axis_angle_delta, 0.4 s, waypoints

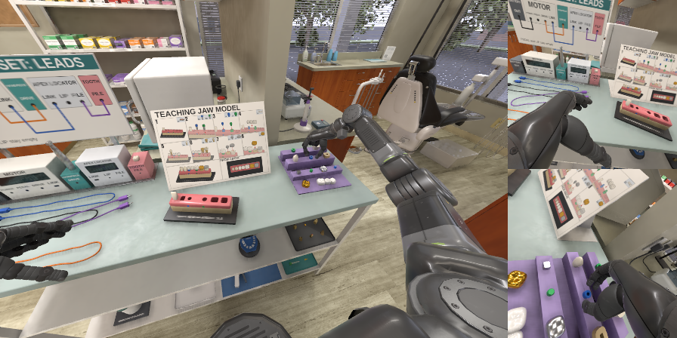R 561 -488 69, 0 0 -100, 81 59 0, 27, tips 15 25 125, 24 68 125, 6 68 125, -10 40 66, -22 39 59. L 356 266 172, 18 -68 -71, -97 -26 0, 96, tips 15 12 123, 21 -106 124, 4 -106 125, -13 -107 122, -28 -104 102. Base. Head -21 39. Camera 90 -30 512, 70 -27 -66, -35 -94 1

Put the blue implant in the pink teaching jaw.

right position: 0.0 0.1 -0.9; gripper: 2.7; thumb: 0.0 0.1 -0.1; index: 0.0 -0.1 0.0; middle: 0.0 -0.2 0.0; ring: 0.0 0.0 -0.1; little: 0.1 0.0 0.1
left position: 0.0 0.0 0.0; rotation: 0.03 0.22 0.98 0.5
base: 0.0 0.0 0.0
